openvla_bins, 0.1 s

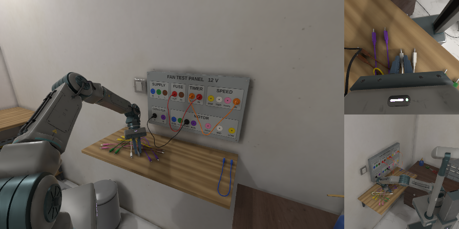R -180 196 845, 19 97 -17, -92 12 -38, 11. Base. Camera 487, 2 -94 -34

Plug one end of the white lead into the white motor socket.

128 128 128 128 128 128 0 128 128 128
